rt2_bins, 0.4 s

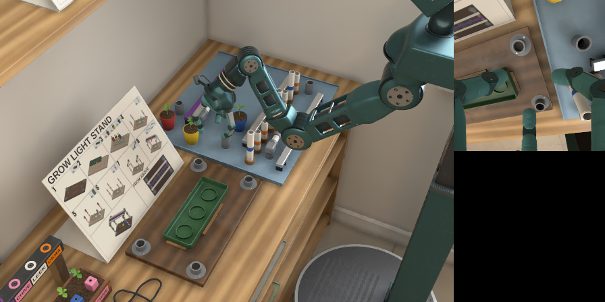R 549 130 179, 10 10 -99, -72 -68 -14, 61, tips 0 -39 153, 33 19 152, -33 19 152. Base. Camera -64 1197 1327, 33 -62 -71, -88 -47 0

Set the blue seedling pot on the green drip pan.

0 140 61 116 128 127 92 150 128 128 128 128 128 128 128 128 128 128 128 128
